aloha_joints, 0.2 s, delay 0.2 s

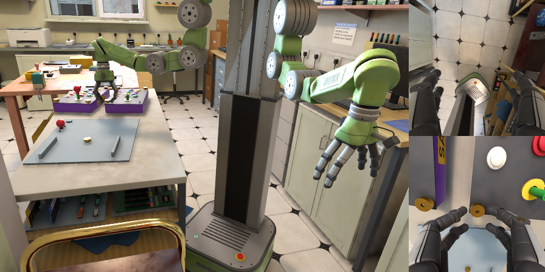R joints 80 1 63 41 132 142 -87, 190 -641 74, 10 10 -99, -69 73 0, 33, tips 19 -25 147, 18 25 147, -18 25 146, -18 -25 146. L joints 38 -11 78 49 113 156 -144, 417 461 139, 0 0 -100, 79 -62 0, 126, tips 18 74 147, 18 -74 147, -18 -74 147, -18 74 147. Torso joints 750. Base. Camera 1109 442 494, -80 -45 -41, -50 86 3
[0.668, -0.189, 1.363, 0.848, 1.967, 2.730, -2.507, 1.00, 0.018, 0.074, 0.147, 0.018, -0.074, 0.147, -0.018, -0.074, 0.147, -0.018, 0.074, 0.147, 1.392, 0.024, 1.095, 0.723, 2.296, 2.478, -1.511, 0.26, 0.019, -0.025, 0.147, 0.018, 0.025, 0.147, -0.018, 0.025, 0.146, -0.018, -0.025, 0.146, 0.750, 0.000, 0.000, 0.000]

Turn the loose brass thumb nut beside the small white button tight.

[0.668, -0.191, 1.364, 0.849, 1.967, 2.730, -2.507, 1.00, 0.018, 0.074, 0.147, 0.018, -0.074, 0.147, -0.018, -0.074, 0.147, -0.018, 0.074, 0.147, 1.376, 0.021, 1.227, 0.522, 2.253, 2.439, -2.163, 0.25, 0.019, -0.022, 0.147, 0.018, 0.022, 0.147, -0.018, 0.022, 0.146, -0.018, -0.022, 0.146, 0.750, 0.000, 0.000, 0.000]
